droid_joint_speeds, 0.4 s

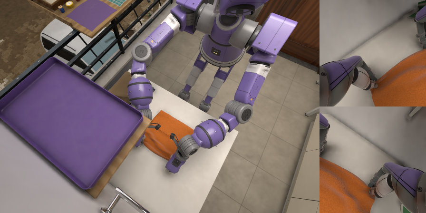R joints 104 19 -102 58 65 -49 55, 665 -94 820, -13 4 -99, 99 -1 -13, 0, tips 13 40 124, 22 55 126, 4 48 123, -13 47 121. L joints 79 14 -45 58 30 -68 30, 665 106 820, -14 -4 -99, -99 1 14, 0, tips 15 -38 126, 20 -52 126, 4 -53 127, -13 -47 122. Torso joints 430. Base. Camera 761 105 1739, -33 -23 -92, -55 83 -1

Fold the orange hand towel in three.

[0.15, 0.25, -0.11, 0.61, -0.45, -0.03, 0.58, 1.00, 0.000, 0.000, 0.000, 0.000, 0.000, 0.000, 0.000, 0.000, 0.000, 0.000, 0.000, 0.000, -0.17, 0.20, 0.02, 0.60, -0.16, -0.08, 0.23, 1.00, 0.000, 0.000, 0.000, 0.000, 0.000, 0.000, 0.000, 0.000, 0.000, 0.000, 0.000, 0.000, -0.001, 0.000, 0.000, 0.000]
